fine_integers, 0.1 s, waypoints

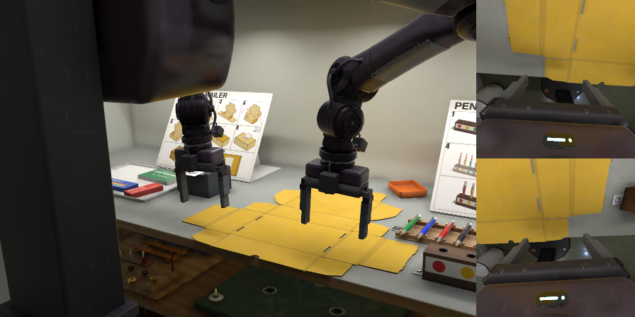R 382 -160 892, 0 6 -100, 0 -100 -6, 110. L 381 163 892, 0 -6 -100, 0 -100 6, 110. Base. Camera -454 -544 1264, 79 57 -25, 58 -82 -5
38220,-16031,89241,-30801,-62,16,11000,38058,16260,89164,30811,61,-22,11000,0,0,0

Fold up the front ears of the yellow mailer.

38323,-16045,85918,-30716,89,152,11000,38158,16217,85841,30762,81,1,11000,14,22,2
